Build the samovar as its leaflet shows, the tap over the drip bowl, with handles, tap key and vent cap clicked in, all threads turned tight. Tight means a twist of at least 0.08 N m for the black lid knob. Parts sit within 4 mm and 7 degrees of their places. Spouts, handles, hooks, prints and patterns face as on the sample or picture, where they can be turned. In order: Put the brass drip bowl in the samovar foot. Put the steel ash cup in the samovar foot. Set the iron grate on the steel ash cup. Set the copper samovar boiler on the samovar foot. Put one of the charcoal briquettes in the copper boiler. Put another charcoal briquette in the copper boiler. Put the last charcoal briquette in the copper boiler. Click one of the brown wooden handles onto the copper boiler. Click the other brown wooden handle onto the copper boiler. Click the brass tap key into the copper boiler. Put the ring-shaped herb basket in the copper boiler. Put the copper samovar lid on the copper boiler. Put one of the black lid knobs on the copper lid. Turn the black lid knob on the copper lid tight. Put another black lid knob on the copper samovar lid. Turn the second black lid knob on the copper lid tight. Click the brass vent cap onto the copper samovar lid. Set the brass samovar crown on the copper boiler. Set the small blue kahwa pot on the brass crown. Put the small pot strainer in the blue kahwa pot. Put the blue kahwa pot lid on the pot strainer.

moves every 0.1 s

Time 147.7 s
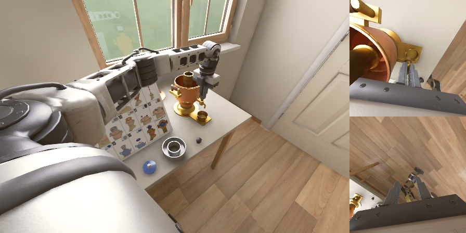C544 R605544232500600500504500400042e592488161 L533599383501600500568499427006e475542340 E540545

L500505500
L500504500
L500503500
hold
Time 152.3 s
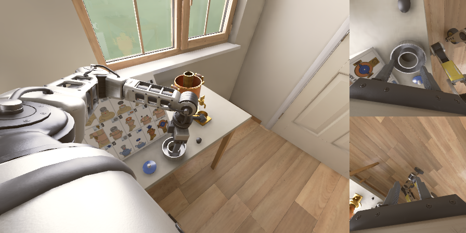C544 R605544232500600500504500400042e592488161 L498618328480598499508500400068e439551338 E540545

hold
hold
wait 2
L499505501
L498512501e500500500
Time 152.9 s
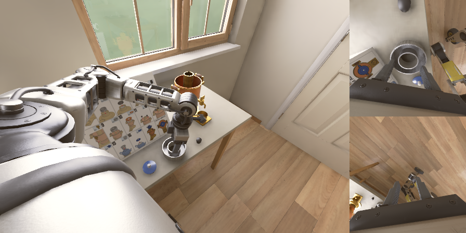C544 R605544232500600500504500400042e592488161 L498619329480598499508500400068e438551338 E540545

L498517500499500500500
L500518501
L500516500
L500511500
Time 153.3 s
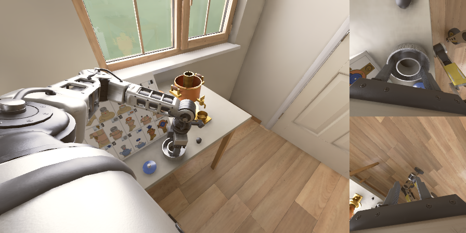C544 R605544232500600500504500400042e592488161 L497627329480598498508499400068e439553337 E540545

L500506500
hold
hold
L500500500500500500460
L500500500500500500460
L500500500500500500460
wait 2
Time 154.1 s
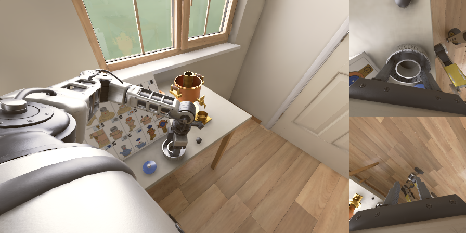C544 R605544232500600500504500400042e592488161 L497628329480598498508500400068e439554337 E540545

hold
L500500500500500500460
L500499500500500500490
L500499500500500500490
L500500500500500500490
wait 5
L501494500
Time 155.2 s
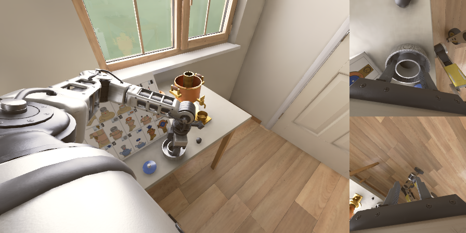C544 R605544232500600500504500400042e592488161 L497628329480598498508499400057e439554337 E540545

L501488499
L503479497501502500500
L507474495500504500500
L512475491500506500500
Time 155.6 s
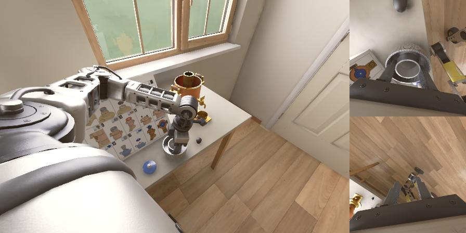C544 R605544232500600500504500400042e592488161 L499620327480598499505500400057e440551338 E540545

L514481488500507500500
L511487490500506500500
L507492494500504500500
L504497498
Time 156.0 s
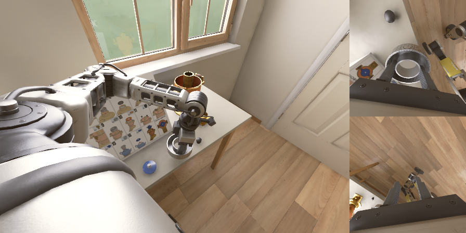C544 R605544232500600500504500400042e592488161 L503614323480598501497500400057e445551339 E540545

hold
hold
hold
B503500499
B513500496
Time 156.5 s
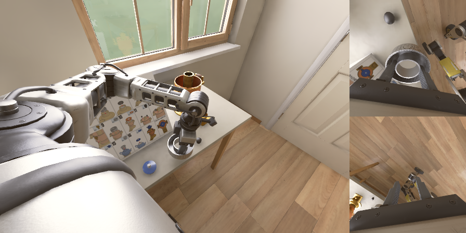C544 R605544232500600500504500400042e592488161 L504614323480598501496500400057e445551339 E540545

B526500493
B539500490
B549499487
B557499484
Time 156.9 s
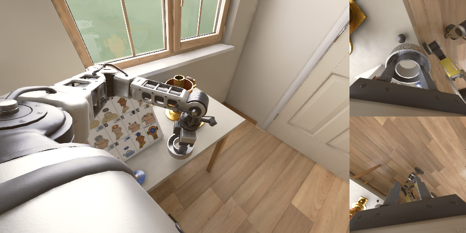C544 R605544232500600500504500400042e592488161 L504614323480598501496500400057e445551339 E540545

B561499483
B563499483
B561499484
B555499485
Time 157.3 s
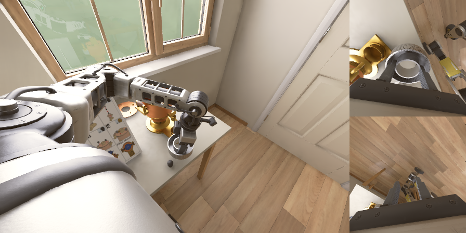C544 R605544232500600500504500400042e592488161 L504614323480598501496500400057e445551339 E540545

B547499487
B537500490
B524500493
B511500496
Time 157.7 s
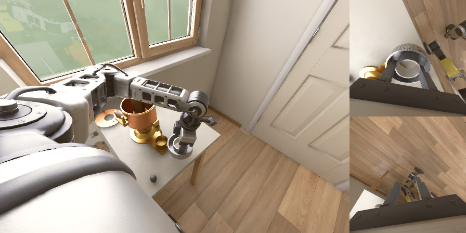C544 R605544232499600500504500400042e591487161 L504614323480598500497500400057e445551339 E540545

B508500495
B519500487
B536499477
R503502502 B548499469
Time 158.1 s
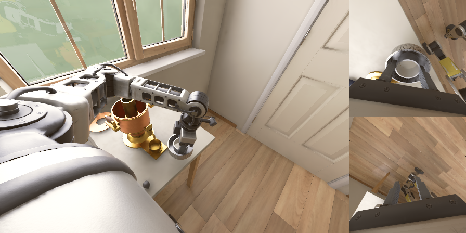C544 R605544232500600500504500400042e592488161 L504613323481598501496500400057e446551340 E540545

L502500501 B553499466
B550499468
B540499474
B525499484
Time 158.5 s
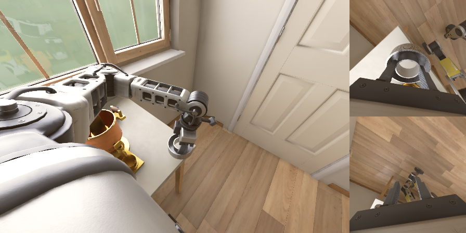C544 R605544232499600500504500400042e591488160 L504614323480598500497500400057e445551339 E540545

R498499499
L498499498
hold
hold
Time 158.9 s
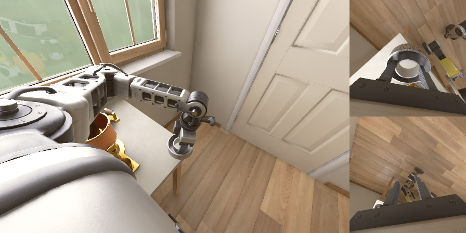C544 R605544232500600500504500400042e592488161 L504613323480598501496500400057e445551339 E540545

hold
hold
hold
E511499
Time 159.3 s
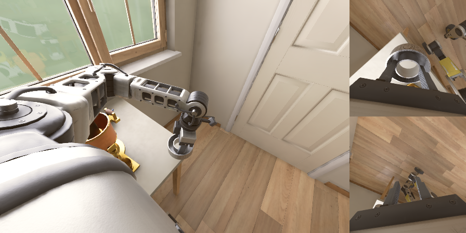C544 R605544232500600500504500400042e591488161 L504614323480598501496500400057e445551339 E540545

E538499
E572498
E601497
E615496
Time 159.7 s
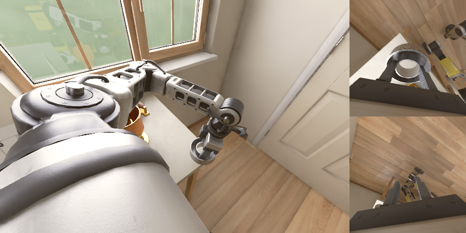C544 R602544206500600500480500402042e572488141 L526614319481598506472500404057e473551349 E554544

E611496
E588497
E554498
hold
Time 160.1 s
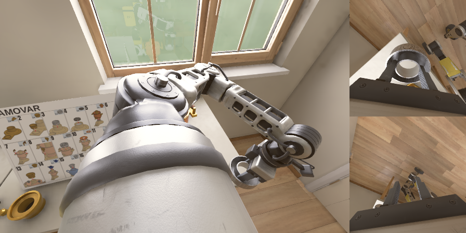C543 R583545166500600500441500419042e529488118 L560614300485598513435500424057e524551349 E579543

hold
hold
hold
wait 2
L497496502500498500500
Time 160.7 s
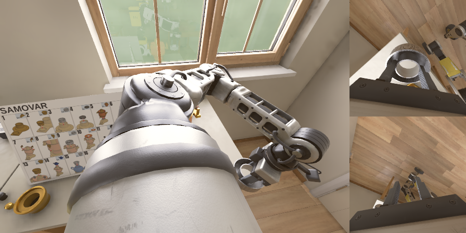C543 R581545164500600500440500420042e526488118 L561614299485598513434500425057e526551348 E580543

L494492505500495500500
L488485510500490500500
L482479514500485500500
L476472519500479500500
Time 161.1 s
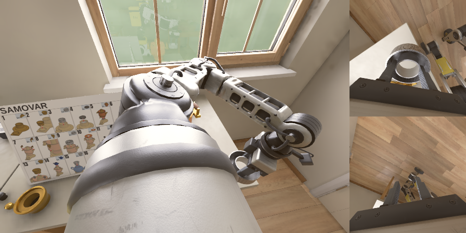C543 R581545164500600500440500420042e526488118 L555606304484598510449500414057e520548352 E580543

L471468523500475501500
L469466526500472501500
L468466526500472500500
L467465526500472500500
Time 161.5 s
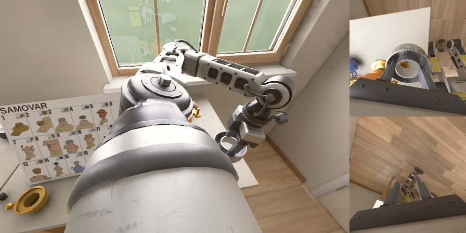C543 R581545164500600500440500420042e526488118 L542592315481598502488500401057e500538359 E580543

L468465526500471501500
L468465527500471501500
L468465527500472501500
L468466527500472501500
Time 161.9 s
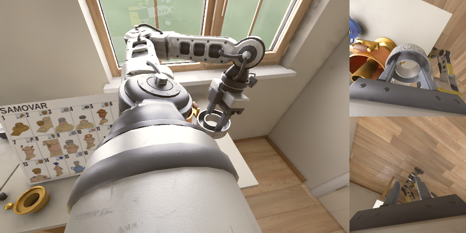C543 R581545164500600500440500420042e527488118 L528576326481598494531500405057e475529358 E580543

L469467527500472501500e449493484
L469472526500471500500e452491479
L469478526500471500500e453482474
L469487527500472501500e457470469
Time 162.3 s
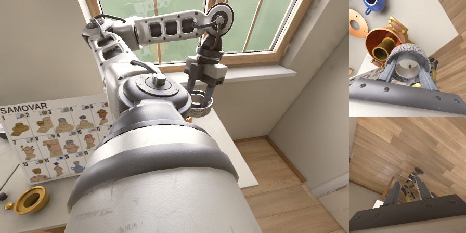C543 R581545164500600500440500420042e527488118 L516566336485598487564499423057e453523349 E580543

L470494526500473501500e464469467
L474498524500476500500e472481472
L477501521500479500500e479493479
L482505517501483500500
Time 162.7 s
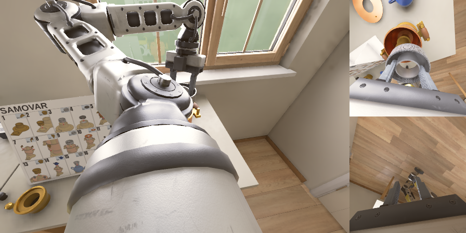C543 R581545164500600500440500420042e527488118 L503565348492598482589499455057e440515337 E580543

L486508513501487500500
L491509508500491500500
L494507505500495500500
hold
